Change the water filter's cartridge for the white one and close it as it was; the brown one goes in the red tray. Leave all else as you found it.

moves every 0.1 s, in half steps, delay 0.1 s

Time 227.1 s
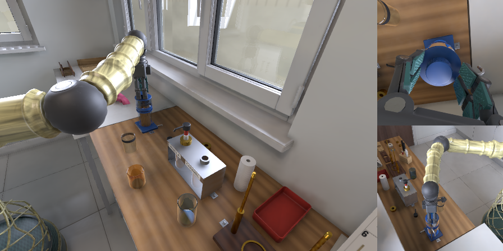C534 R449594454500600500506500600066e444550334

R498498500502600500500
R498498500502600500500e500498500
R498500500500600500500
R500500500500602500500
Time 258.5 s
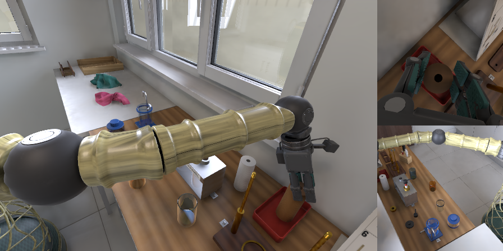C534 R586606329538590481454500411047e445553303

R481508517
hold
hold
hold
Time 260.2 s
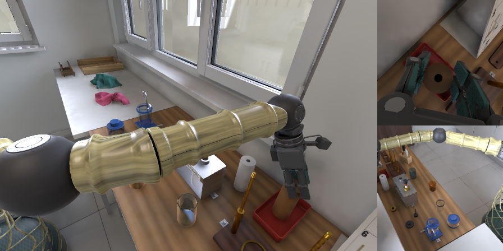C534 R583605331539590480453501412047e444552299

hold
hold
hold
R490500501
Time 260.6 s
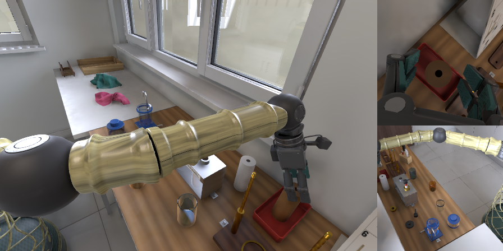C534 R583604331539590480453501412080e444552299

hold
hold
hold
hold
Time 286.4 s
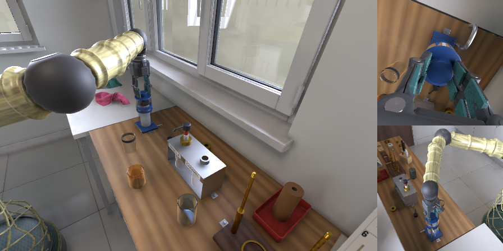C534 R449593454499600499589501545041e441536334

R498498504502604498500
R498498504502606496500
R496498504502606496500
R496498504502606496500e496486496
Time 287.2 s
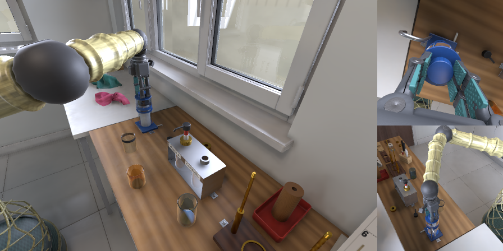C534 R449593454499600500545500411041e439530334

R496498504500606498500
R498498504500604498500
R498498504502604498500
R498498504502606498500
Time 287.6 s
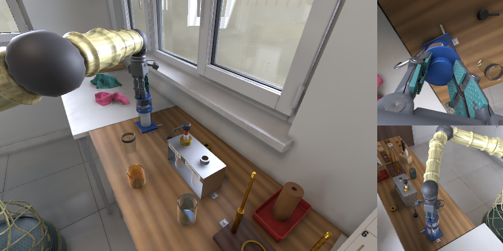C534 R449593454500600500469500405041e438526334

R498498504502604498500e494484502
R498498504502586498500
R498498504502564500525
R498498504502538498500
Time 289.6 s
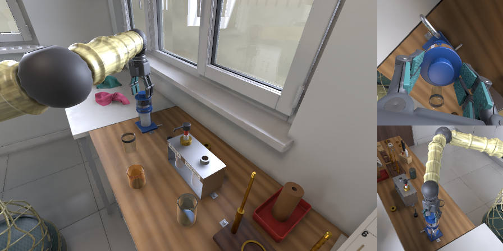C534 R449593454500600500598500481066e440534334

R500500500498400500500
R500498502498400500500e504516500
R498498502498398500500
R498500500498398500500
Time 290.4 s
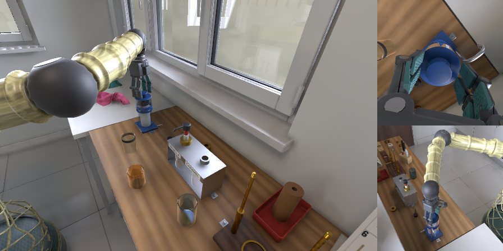C534 R449593454500600500523500597066e442539334

R498500500498398500500e504516500
R498498500498400500500
R498500500498400502500
R498500502500398500500
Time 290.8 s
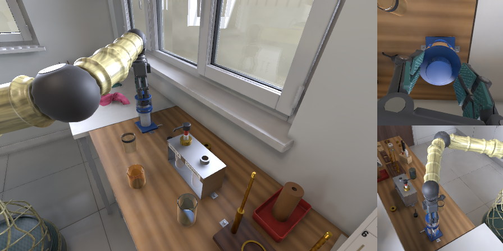C534 R449593454500600500449500586066e443542334

R500498502500412500500
R500498500500432500460
R498498500500460500460
R498500500500482500460
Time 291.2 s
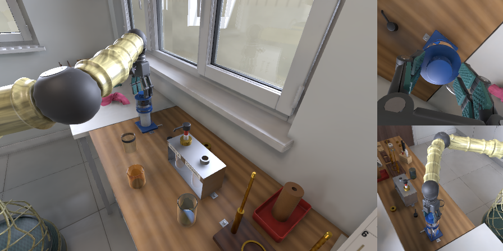C534 R449593454500600500413500550045e443543333

R498498502500494500460
R496500502500498500490
R496500502500500500490
R496500502500502500490
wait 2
R496500502500522500500e500502500
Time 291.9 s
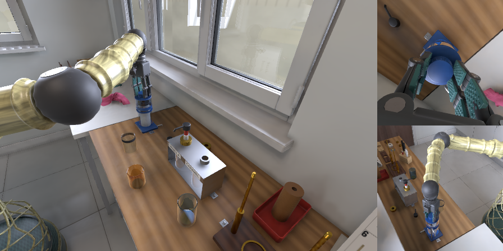C534 R449593454500600500412500547041e443543333

R496500502500548500500
R496500502500574500500
R496500502500594500500
R496500502502602500500e500496502
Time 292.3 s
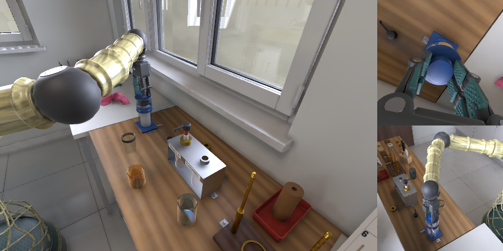C534 R449593454500600500438500579041e442541334

R496500504502604500500
R496500504502604500500
R494500504502604500500
R494500504502604500500
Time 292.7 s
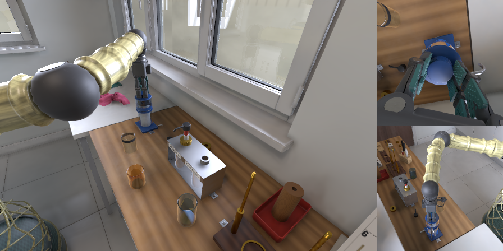C534 R449593454500600499510501599041e442539334

R496500504504602500500
R496500504504602500500e498494496
R496500504504604498500
R496500504504604498500
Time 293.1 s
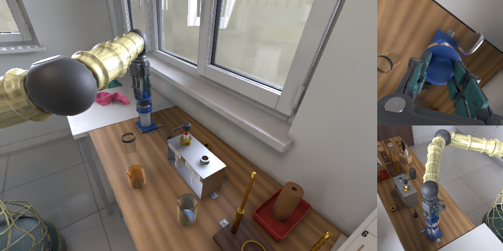C534 R449593453499600499576501565041e441537334

R496500506502606498500
R496500506502604498500e498492500
R496500506502602498500
R498500506504604498500
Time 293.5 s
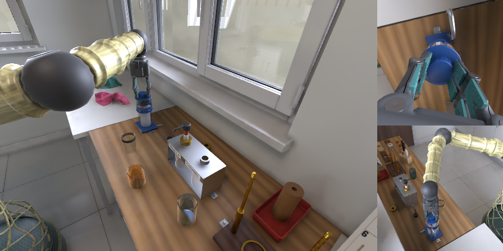C534 R449594453499600499600501494041e441535334

R498500506502604496500
R498500506502602498500
R498500506502604498500e496488500
R498500504502604498500
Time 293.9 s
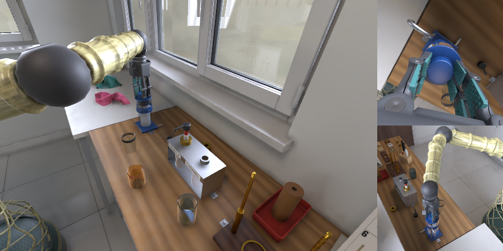C534 R449594453499600500568501426041e440532333

R498500504500604498500
R498500504500604498500
R498500504500604498500
R498500504502606498500e496488504
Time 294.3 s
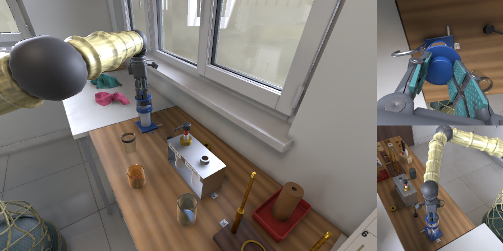C534 R449594454500600500498500400041e438527334

R498500504502604500500
R500500502502602500500
R498500502502588498500
R498500502502566498525
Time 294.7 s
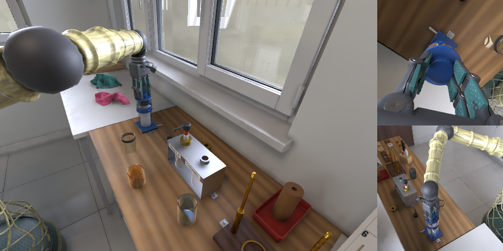C534 R449594454499600500430499429041e437524334

R498500502502540498500
hold
R500498500500488500500
R500498500500462500500
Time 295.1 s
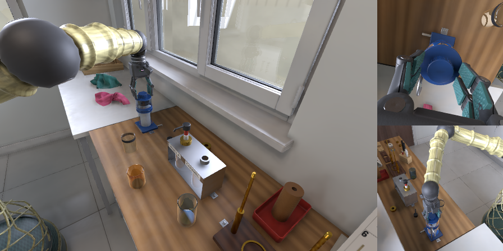C534 R449594454500600500415500447066e437523334

R500500500500434500500
R498500500500412500500
R498498502500400500500e510526499
R498500502498398500500
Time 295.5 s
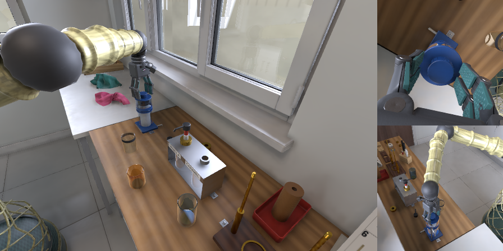C534 R449594454500600501455500411066e438527334

R500502500498398500500
R498500500500398500500
R498498500500398500500
R500498500500400500500
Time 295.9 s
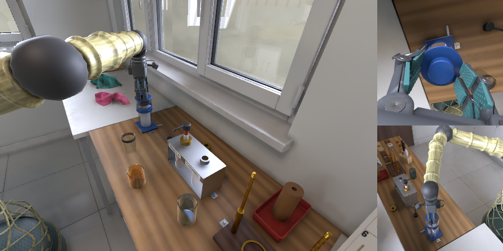C534 R449594454500600500530500405066e439530334

R500500502498400500500e506520500
R498500500498400500500
R498498500498398500500
R498498500500398500500
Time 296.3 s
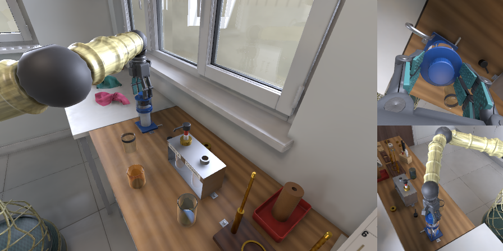C534 R449594454500600500588500452066e440534334

R498500502500398500500
R498500500498398500500
R498498500498398500500e506520502
R498498502498400500500
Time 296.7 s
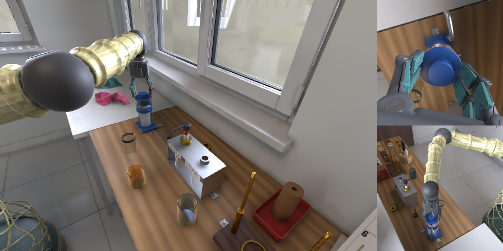C534 R449594454500600500597500526066e441537334

R500502500498398500500
R500500500500398502500
R498498500500398502500
R500498500498400500500
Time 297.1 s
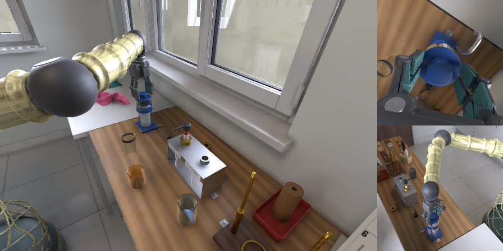C534 R449594454500600500551500586066e442539333

R500500502498400500500
R498500502500398500500e504516500
R498498500500398500500
R498500498498400500500
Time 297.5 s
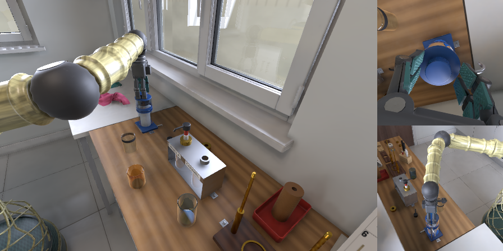C534 R449594454500600500477500597066e443542334

R498498502498400500500
R498498502500410500500
R500500500500430500460e502510496
R500500500500456500460
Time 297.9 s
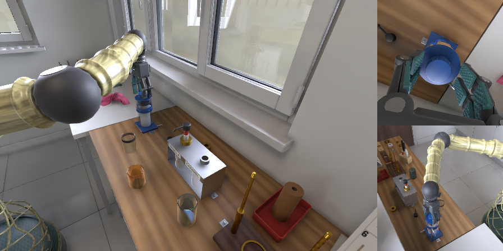C534 R449594454500600500420500560066e443543333

R498500502500480500460
R498498502500494500460
R496500502500498500490
R496500502500500500490
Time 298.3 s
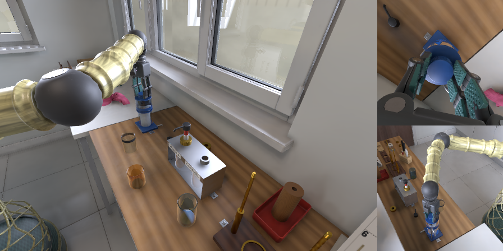C534 R449594454500600500412500547042e443544333

R496500502500502500490
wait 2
R496500502500524500500
R496500502500548500500
R496500502500574500500
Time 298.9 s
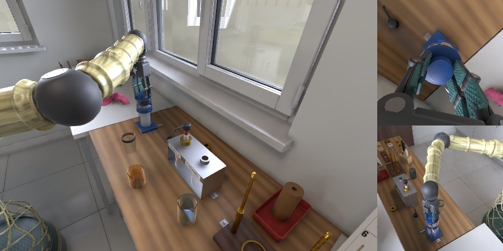C534 R449594454500600500418500557042e443543333

R494500502500594500500e500498504
R494500502502602500500
R494500502502602500500
R494500504502604500500
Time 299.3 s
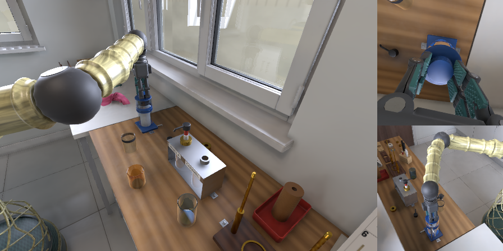C534 R449594454500600500472500596042e443542333

R494500504502604500500
R494500504502604500500
R494500504502604500500
R494500504504604500500e498494498
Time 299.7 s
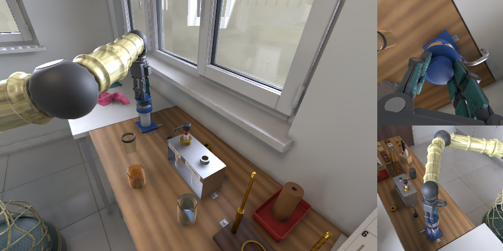C534 R449594453500600499546501589042e442538334

R496500506504604500500
R496500506502606500500
R496500506502604498500
R496500506502604498500e498492498
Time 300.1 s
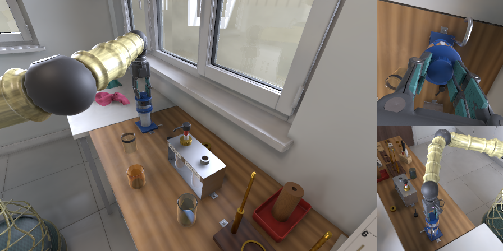C534 R449594453499600499595501531041e441536334

R496502506504604498500
R498502506504604498500
R498502506502604498500
R498502506502602498500
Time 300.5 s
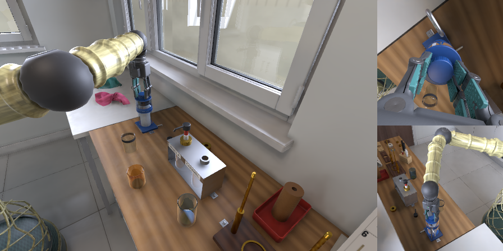C534 R449594453499600500590500457041e440534333

R498502506502604498500
R498502506502604498500e496488502
R500502504502604500500
R500502504502604500500
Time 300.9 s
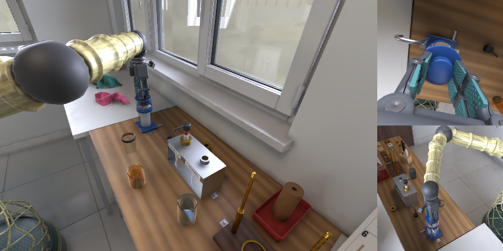C534 R449594454500600500535500406041e439530334

R500502504502604500500
R500502504502604498500
R500502504502604498500e494484500
R500502502502604498500
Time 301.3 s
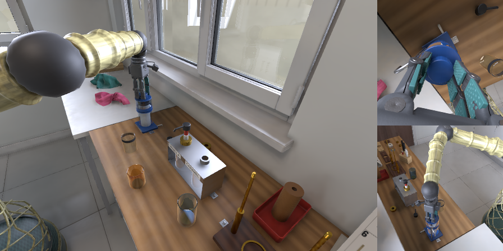C534 R449595454500600499460499408041e438526334

R500502502502588498500
R498502502502566498525
R498500502502540498500
hold
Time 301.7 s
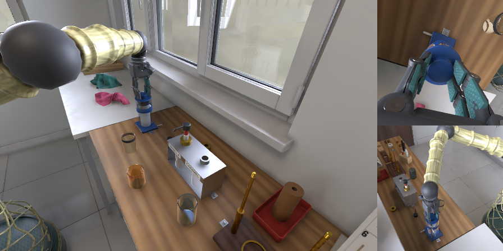C534 R449595454499600500417499445051e437523335

R500498500502488498500
R500500500500460500500
R498500500500432500500e508520497
R498500500500408500500
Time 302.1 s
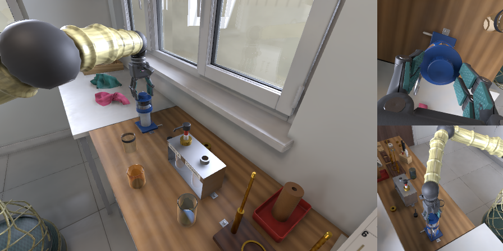C534 R449595454500600500427500432066e437525334

R498500500500398500500
R500498502498396500500
R498498502498396500500
R498500500500396500500e508522497
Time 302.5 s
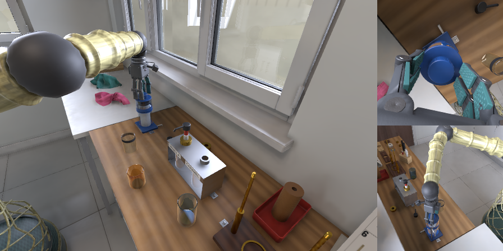C534 R449595454500600500494500400066e439529334

R500500498500394500500
R500500500498396500500
R498500502498396500500
R498498502500394500500e506520498
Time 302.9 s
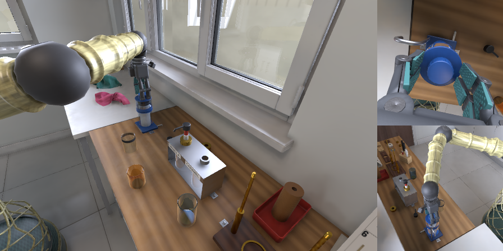C534 R449595454500600500567500426066e440532334

R498498500500396500500
R498500500498396500500
R498500502498396500500
R498498502498396500500
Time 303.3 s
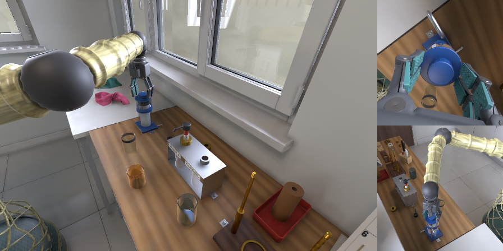C534 R449595454500600500600500495066e441536334

R500498500500394500500e506520498
R500500500500396502500
R500502500498396500500
R498500500498396500500
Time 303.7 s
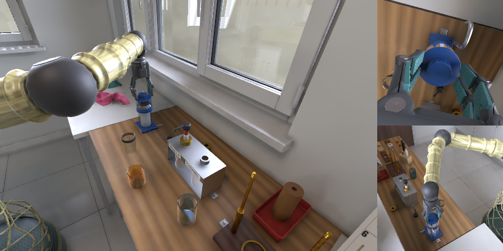C534 R449595454500600500574500567066e442539334

R498498500498394500500
R500498500500396500500
R500500500500396500500e504516498
R498498500498396500500
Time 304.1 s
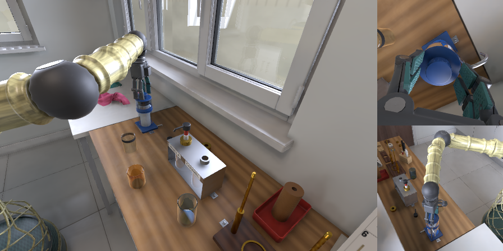C534 R449595454500600500504500600066e442541333

R498500500498396500500
R498498502498410500500
R498498500500432500460
R498500502500458500460
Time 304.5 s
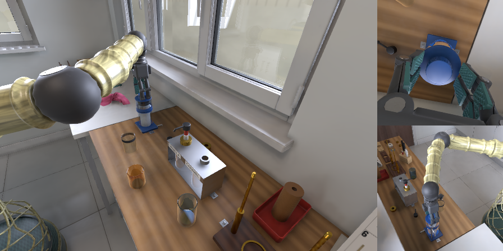C534 R449595454500600500438500578066e443543333

R498500500500480500460
R498498500500494500460
R496500504500500500490
R496500502500500500490
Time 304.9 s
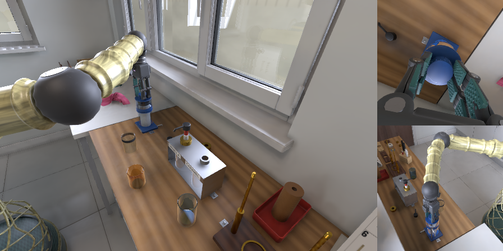C534 R449595454500600500427500569041e443543333

R496500504500500500490
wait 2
R496500504500522500500e502508504
R496500504500546500500
R496500504502572500500
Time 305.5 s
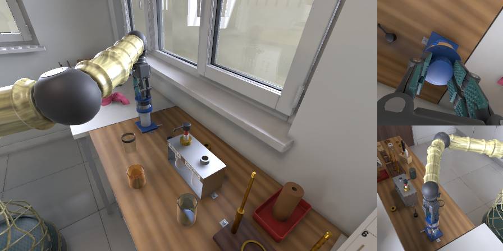C534 R449595454500600500435500576041e443544334

R496500504502592500500
R496500504502602500500
R496500504502604500500
R496500504502604500500
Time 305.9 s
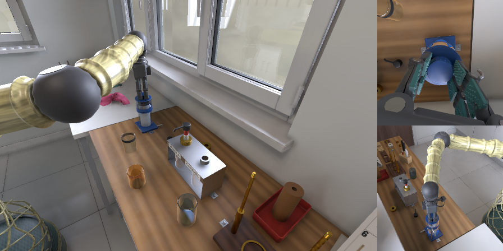C534 R449595454500600499497501600041e442541334

R496500504502602498500
R496500504502602498500e498494498
R496500504504604498500
R496500504504604498500
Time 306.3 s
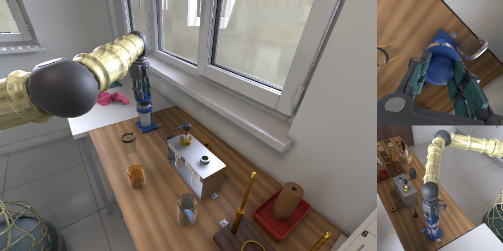C534 R449595453500600498566501575041e442539334

R496500504504602498500
R496500506504604498500
R496500506504604498500e498492496
R496500504502604496500
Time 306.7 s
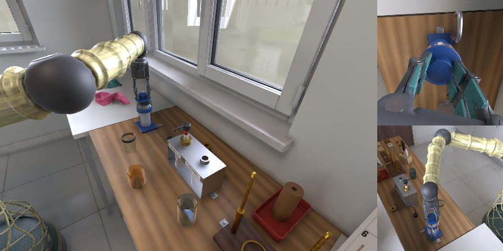C534 R449595453499600499600501508041e441536334

R498500504502600496500
R498500504502590496500
R498500504502578498500
R498500506500562498500
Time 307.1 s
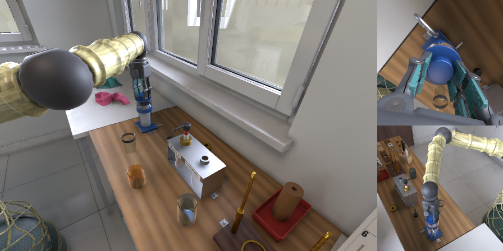C534 R449595453499600500582501443041e440533333

R498500506500552498500e498496502
R498500504500548498500
R498500504500546498500
R498500504500546498500
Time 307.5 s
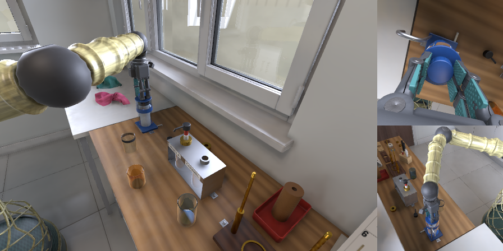C534 R449595454499600500555500416041e440532333

R498500504500546498500
R498500504500548498500
R498500504500546498500
R498500504500530498500
